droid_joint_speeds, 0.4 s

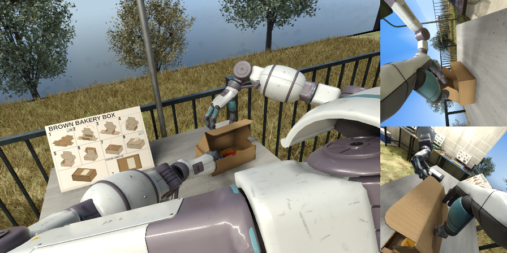R joints 83 25 -53 74 96 -80 -54, 780 -10 179, -7 13 -99, -6 99 13, 80, tips 21 8 154, 30 108 155, 6 108 154. L joints 88 72 -98 120 30 10 -32, 632 168 148, 84 -34 -42, 30 94 -16, 20, tips 21 -38 153, 30 -78 154, 6 -78 154. Torso joints 490. Base. Camera -52 454 722, 82 -30 -49, -40 -91 -10

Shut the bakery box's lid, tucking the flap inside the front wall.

[0.00, 0.00, 0.00, 0.00, 0.00, 0.00, 0.00, 0.35, -0.002, 0.010, 0.000, 0.000, -0.006, 0.000, 0.000, 0.000, 0.000, -0.76, -0.01, 0.80, 0.11, 0.50, -0.16, -0.43, 0.83, 0.000, 0.000, 0.000, 0.000, 0.000, 0.000, 0.000, 0.000, 0.000, 0.000, 0.000, 0.000, 0.000]
